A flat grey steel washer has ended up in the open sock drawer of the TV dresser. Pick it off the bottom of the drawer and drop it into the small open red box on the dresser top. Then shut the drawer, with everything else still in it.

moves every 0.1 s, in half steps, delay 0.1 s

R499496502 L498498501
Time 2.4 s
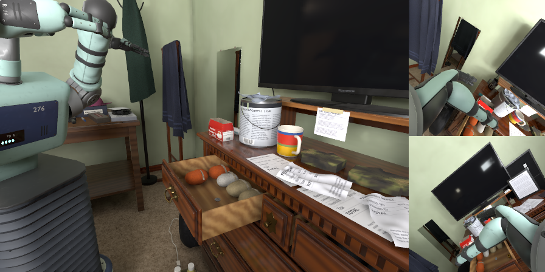C516 R445480348501510599600498500080t513490603i518589604m503590605e391541285 L430474484586531460464481409080t513510603i518411604m503411605e422456421

Lm500501500
R498498501 Li498500500m500516499
Li496500500m500537488
Li496500500m501548468
Li497500500m502537463
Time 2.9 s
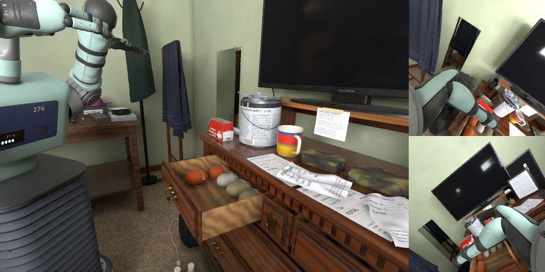C516 R445480348501510599600499500080t513490603i518589604m503590605e391541285 L430474484586531460464481409079t513510603i516411604m503427604e422456421

Lm501517472
hold
Lm500502494
Lm500500495
L513496501502502501500t500494501i500505501
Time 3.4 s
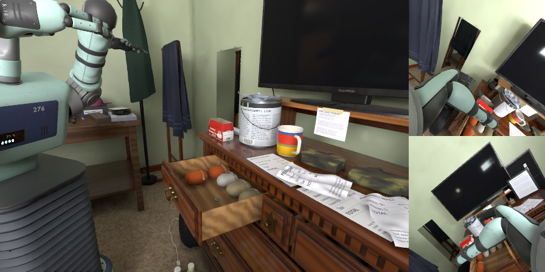C516 R445480348501510599600499500080t513490603i518589604m503590605e390541285 L430474484586531460464481409060t513511603i513411604m505464565e422456421

L535492498509508504500t500491500i499510498
L563486494516512506500t500488495i500512494
L588482489521516508500t500487488i500513487
L602482487526520509500t500488487i500511488e558568483
L605480488528520509500t500489491i500510493e545560489
